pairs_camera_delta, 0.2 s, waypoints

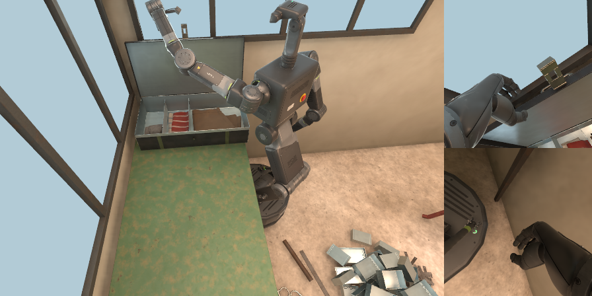R 453 -24 1893, 25 72 65, -65 -37 66, 16, tips 15 31 125, 21 62 126, 4 62 125, -13 62 122, -27 65 110. L -305 -631 1310, -1 53 85, 10 84 -53, 41, tips 15 -19 124, 21 -75 125, 4 -75 125, -13 -74 122, -27 -75 109. Base. Camera 1933, 0 -64 -77

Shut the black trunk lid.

R: position x=+0 y=+0 z=+0 rotation rx=+0.1 ry=+0.0 rz=+0.0 grip=-1 thumb thumb_x=+0 thumb_y=-1 thumb_z=+0 index index_x=+0 index_y=+0 index_z=+0 middle middle_x=+0 middle_y=+0 middle_z=+0 | L: position x=+0 y=+12 z=+12 rotation rx=-0.7 ry=+0.3 rz=+0.4 grip=-6 thumb thumb_x=+0 thumb_y=-1 thumb_z=+0 index index_x=+0 index_y=+3 index_z=+0 middle middle_x=+0 middle_y=+2 middle_z=+0 ring ring_x=+0 ring_y=+3 ring_z=+0 little little_x=+0 little_y=+3 little_z=+0 | base forward=+0 left=+0 turn_left=+0.0
